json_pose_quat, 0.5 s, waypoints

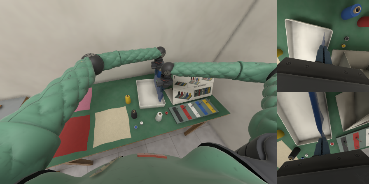R 603 -273 168, 0 0 -100, -4 -100 0, 2. L 817 -283 166, 0 0 -100, -4 -100 0, 2. Base. Head -8 50. Camera 142 -18 745, 63 -9 -77, -14 -99 0
{"right": {"position": [0.603, -0.273, 0.168], "rotation": [0.002, -1.000, 0.018, 0.001], "gripper": 0.002}, "left": {"position": [0.817, -0.283, 0.166], "rotation": [0.001, -1.000, 0.019, -0.001], "gripper": 0.002}, "base": [0.000, 0.000, 0.000], "head": [-0.141, 0.872]}

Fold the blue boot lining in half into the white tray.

{"right": {"position": [0.604, -0.254, 0.137], "gripper": 0.004}, "left": {"position": [0.818, -0.264, 0.136], "rotation": [-0.001, -1.000, 0.018, -0.003], "gripper": 0.004}}
